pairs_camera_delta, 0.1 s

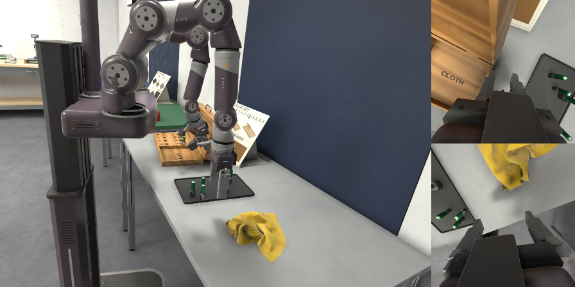R 7 134 848, -10 94 34, 23 35 -91, 94. L -54 10 1277, 26 79 56, 58 34 -74, 36. Base. Camera 562, 9 -94 -34

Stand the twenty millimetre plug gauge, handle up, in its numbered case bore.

R: position x=+0 y=+0 z=+0 | L: position x=+39 y=+23 z=-45 rotation rx=-0.8 ry=+4.7 rz=+1.5 | base forward=+0 left=+0 turn_left=+0.0
